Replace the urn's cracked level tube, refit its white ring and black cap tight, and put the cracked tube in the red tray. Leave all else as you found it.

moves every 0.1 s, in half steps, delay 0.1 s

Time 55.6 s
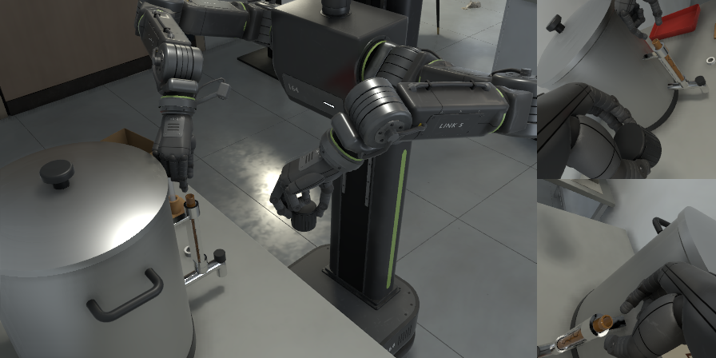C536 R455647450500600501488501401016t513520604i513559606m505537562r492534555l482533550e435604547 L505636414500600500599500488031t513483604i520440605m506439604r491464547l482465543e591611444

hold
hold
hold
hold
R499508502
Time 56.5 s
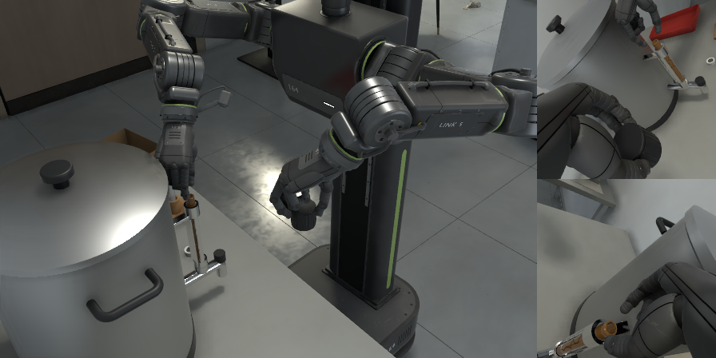C536 R455651449500600500488500401016t513520604i513559606m505537562r492534555l482533550e436605545 L505636414500600500599500488031t513483604i520440605m505439605r491464547l482465543e591611444

R500528503
hold
R500508503
hold
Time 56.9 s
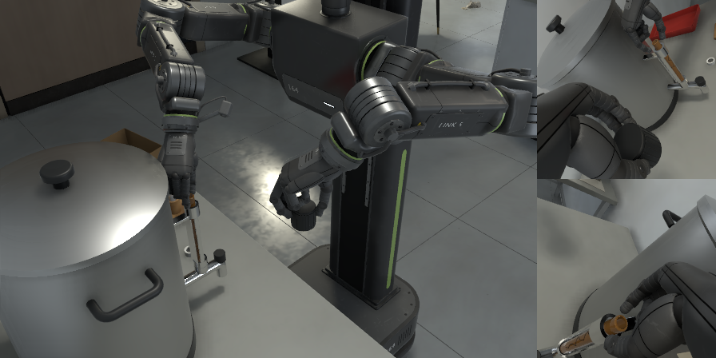C536 R455655449500600500488500401016t513520604i513559606m505537562r492534555l482533550e435608544 L505636414500600500599500488031t513483604i520440605m504439605r491464547l482465543e591611444

Rt500503500i500496500
Rt500505500i500494500
Rt500505500i500494500
Rt500504500i500494500
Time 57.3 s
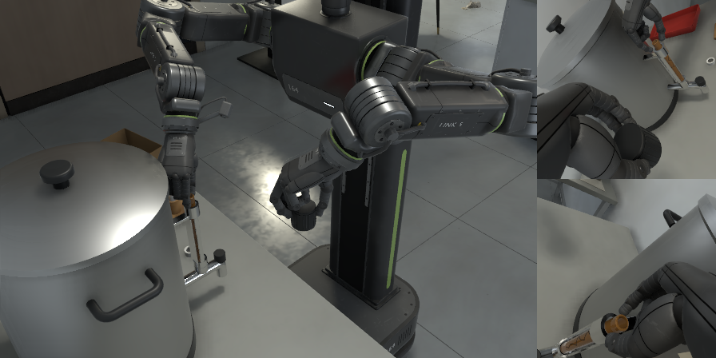C536 R455655449500600500488500401012t513522604i513556606m505537562r492534555l482533550e435608544 L505636414500600500599500488031t513483604i520440605m504439605r491464547l482465543e591611444

Rt500504500i500494500
Rt500504500i501493500
Rt500504499i501494498
Rt501514495i503484493m500500498r499500498l501500498
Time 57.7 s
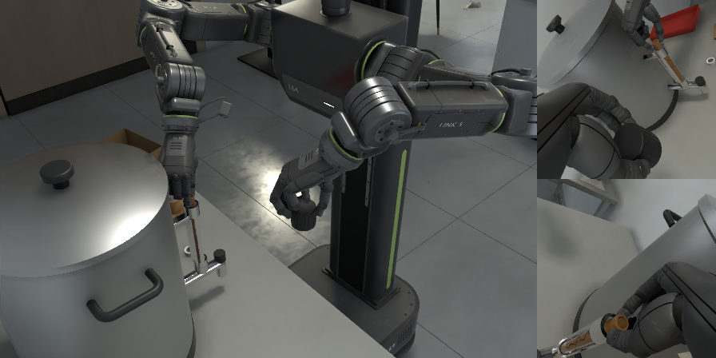C536 R455655449500600500488500401006t513525605i513551607m505537562r492534555l482533550e435608544 L505636414500600500599500488031t513483604i520440605m504439605r491464547l482465543e591611444

Rt503524490i505475487m500500497
Rt503527488i505473486r500500497 Lt500485497
Rt503527488m500500497l501500498
Rr500500498
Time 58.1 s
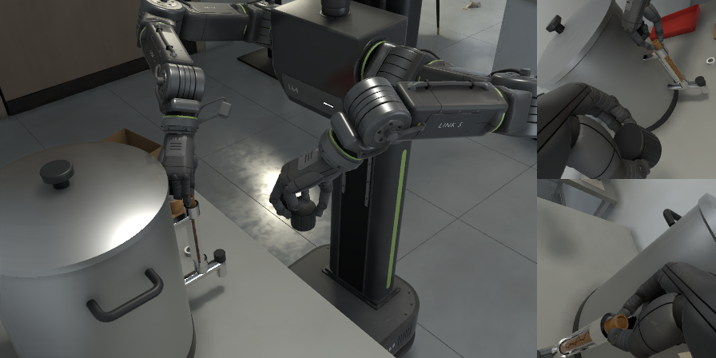C536 R455655449500600500488500401003t513527604i513549605m505537560r492534553l482533548e435608544 L505636414500600500599500488031t512483604i520440605m504439605r491464547l482465543e591611444

R502494504m500500497r500500498l500500498
R502486504r500500498l500500498
R502474504
R502454504m500500498r500500498l500500498
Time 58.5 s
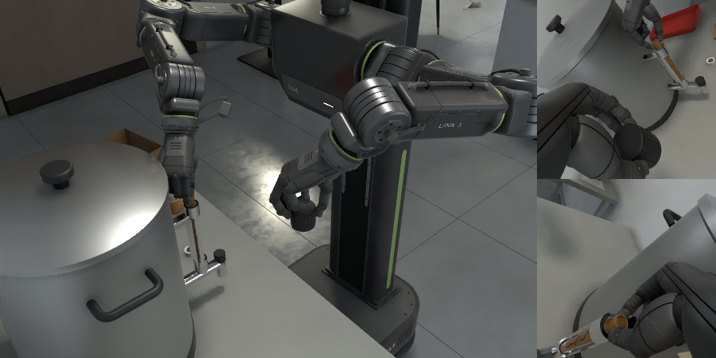C536 R455655449500600500488500401003t513527604i513549605m505537557r492534551l482533546e435608544 L505636414500600500599500488031t511483604i520440605m504439605r491464547l482465543e591611444

R501434506
R501412506
R501386506m500500498r500501498l500501499e522456497
R501376506e528452496
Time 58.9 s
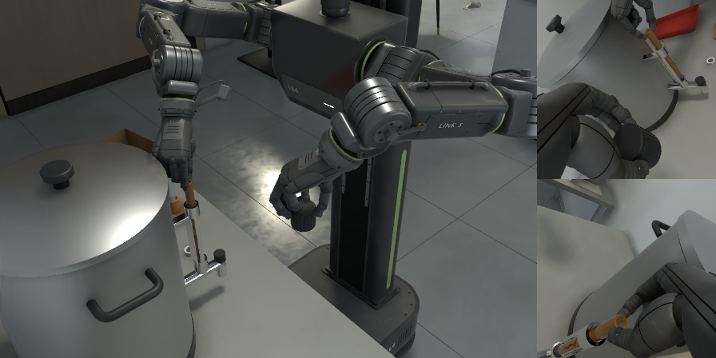C536 R455645449500600500488500401003t513527604i513549605m506537555r492534549l482533544e436605545 L505636414500600500599500488031t511483604i520440605m504439605r491464547l482465543e591611444

R504372505e533452492
R504376505e536458489
R502382507m500501499r499501499l500501499e537460488
R502402507e534468488
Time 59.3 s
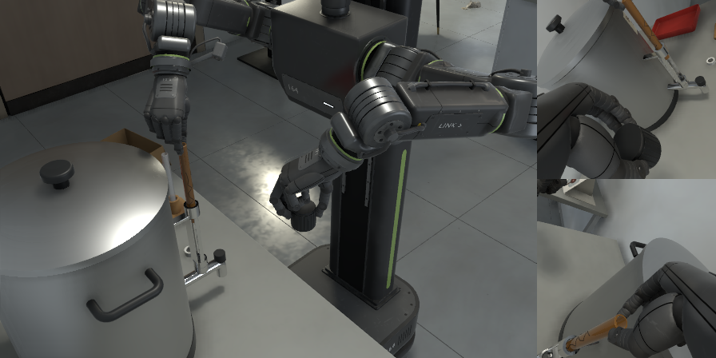C536 R455625448500600500488500401004t513527604i513549605m506537554r492535548l482534544e440597545 L505636414500600500599500488031t511483604i520440605m504439605r491464547l482465543e591611444

R501428506e528478489
R501456506 Lt502485497i499509498m501507497
hold
hold
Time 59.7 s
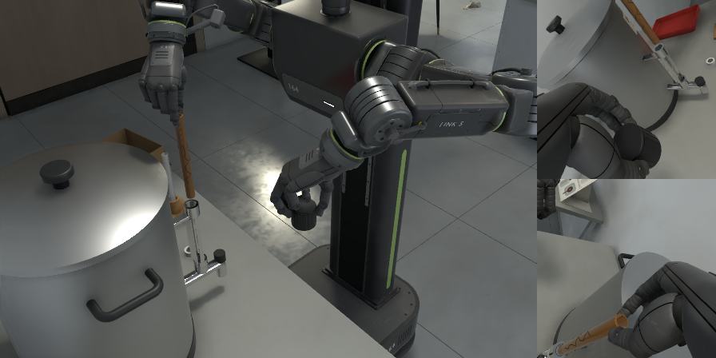C536 R456614449500600500488500401004t513527604i513549605m506538553r491536547l482535543e445592543 L505636414500600500599500488031t512483604i520440605m505439605r491464547l482465543e591611444

hold
hold
hold
R492500517499498504500t503522491i504477489
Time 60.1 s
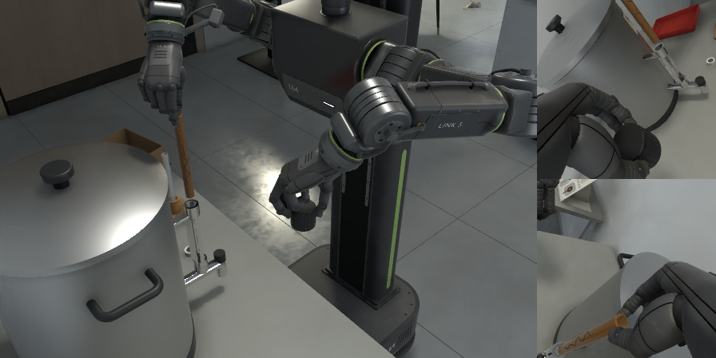C536 R455614449500600500488500401004t513527604i513549605m506538553r491536547l482535543e445592543 L505636414500600500599500488031t512483604i520440605m505439604r491464547l482465543e591611444

R479502532500494507500t503520492i504479491
R455510554498488513500t503518493i503481492
R433520573495482516500t503516494i503482493 Lt503485497m500507498
R416538579496480519500t502515495i503483493e427524585
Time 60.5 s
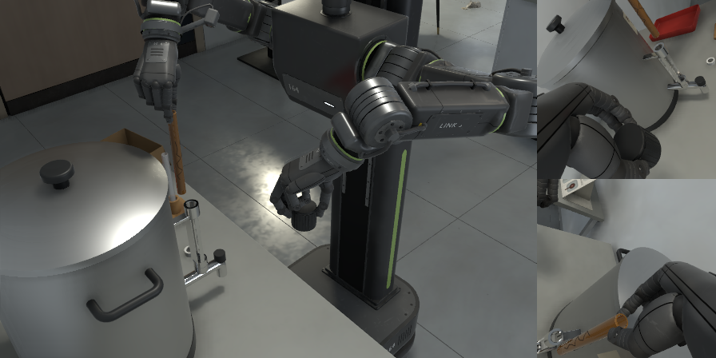C536 R451615454495600499493499400004t513527604i515550606m506538553r491536547l482535543e441592547 L505636414500600500599500488031t512483604i520440605m505439604r491464547l482465543e591611444

R409554579496478519500t502514495e428534586
R405564574496478522500i498484493e435542584
R405570571496478522500t505513496e441548583
R406572569496478522500i499485494e447552580
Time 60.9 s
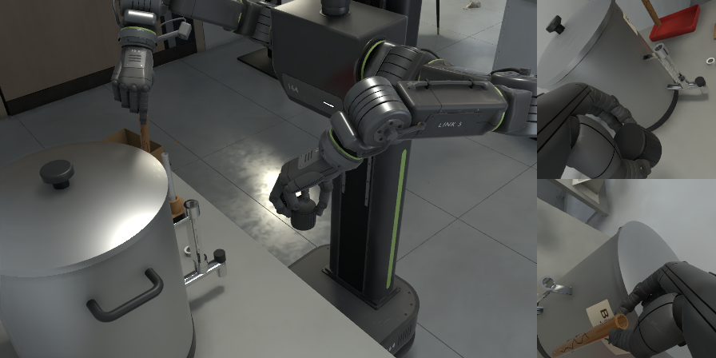C536 R437622465485599495504495400004t512527604i516549606m506538553r491536547l482535543e429597562 L505636414500600500599500488031t513484604i520440605m505440604r491464547l482465543e591611444

R406572569496478522500e454554578
R405572571496478522500i501487495e460556580
R403572570496478522500e467556578
R403572570497478520500e473560577
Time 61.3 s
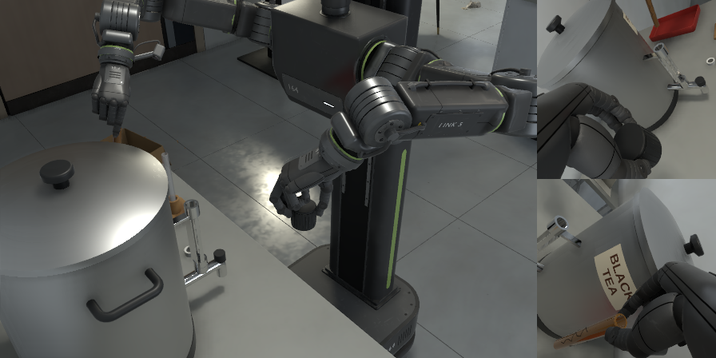C536 R420634476474596490517494402005t516526604i513549605m506538553r491536547l482535543e421606576 L505636414500600500599500488031t513484604i520440605m505440604r491464547l482465543e591611444

R403572570497478520500t499514496e479558572
R403572570496480522500e485554571
R403572570496480522500e490552567
R403572570496480522500e493554562
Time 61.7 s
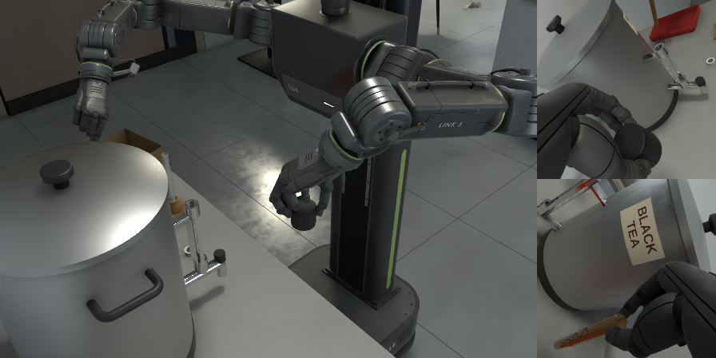C536 R404646487464592483531495405005t515526604i513549605m506538553r491536547l482535543e416615589 L505636414500600500599500488031t513484604i520440605m505440604r491464547l482465543e591611444

R403572570496478522500e496554555
R403572570496478522500e498554546
R404572568494478521500e502552544
R408574566494480521500e500548533
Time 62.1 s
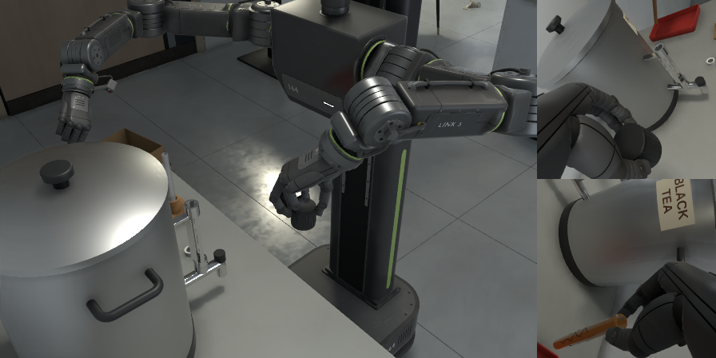C536 R385660499455586475544497410005t515526604i513549605m506538553r491536547l482535543e416624599 L505636414500600500599500488031t513484604i520440605m505440604r491464547l482465543e591611444

R415574561496482519500
R435566547496488515500
R459552532
R481532516
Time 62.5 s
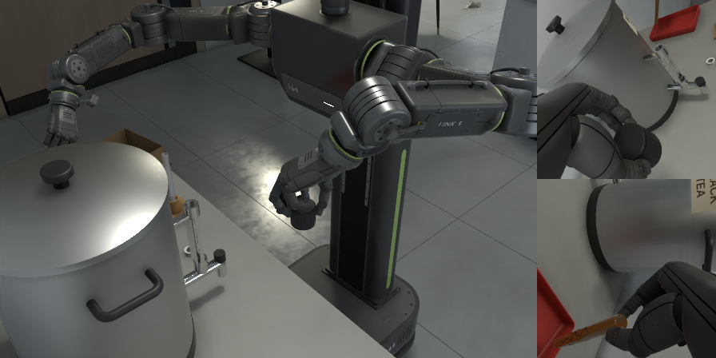C536 R371672508450580468553499415005t515526604i513549605m506538553r491536547l482535543e416632604 L505636415500600500599500488031t513484604i520440605m505440604r491464547l482465543e591611444

R494514508
Rt499514495 Lt500485497m500506499
hold
hold
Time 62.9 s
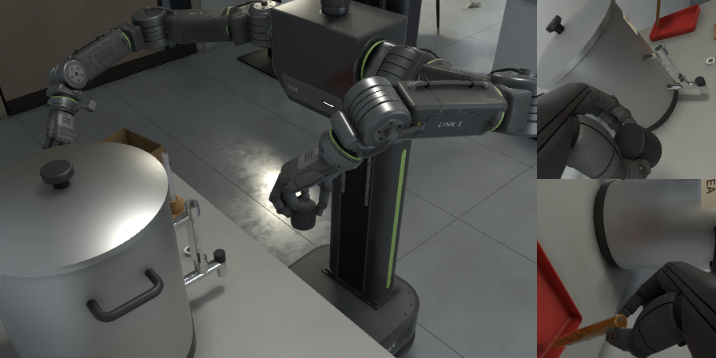C536 R370675509449580468553500415005t514526604i513549605m506538553r491536547l482535543e416634605 L505636414500600500599500488031t513484604i520440605m505439605r491464547l482465543e591611444

R502510501500498500500
R502520501
R502536501
R502546501
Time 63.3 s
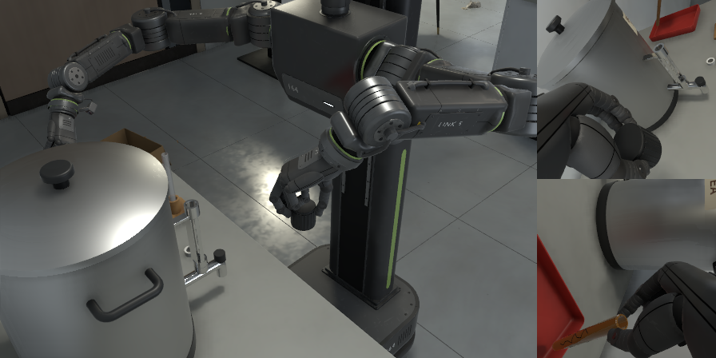C536 R370677509449580468554500416005t513526604i513549605m506538553r491536547l482535543e416635605 L505636414500600500599500488031t512483604i520440605m505439605r491464547l482465543e591611444

R502546501
R505542504501500498500
R522544514508500489500
R540552527514500478500e500506503 Lt503485497
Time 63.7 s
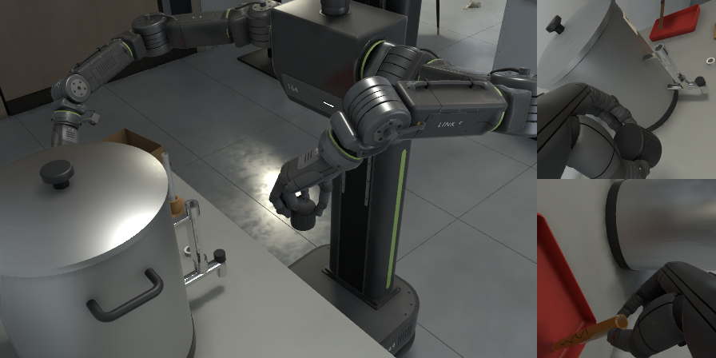C536 R370685509450580468554500416005t513526604i513549605m506538553r491536547l482535543e416638604 L505636414500600500599500488031t512483604i520440605m505439605r491464547l482465543e591611444

R552564534520500470500e500508500
R551572536522500467500e499514492
R546580529522500467500e499522482
R535582524520500467500e499530472
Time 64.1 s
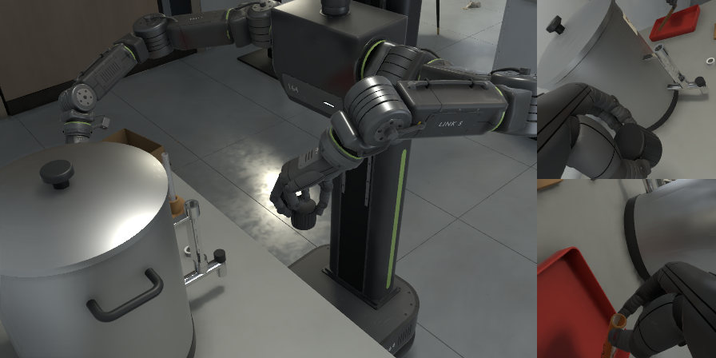C536 R378696514464590477554500416005t512527604i513549605m506538553r491536547l482535543e417640605 L505636415500600500599500488031t513484604i520440605m505440605r491464547l482465543e591611444

R527578518518500469500e499528464
R519570512518500473500
R511560508514500478500
R506548505510500483500
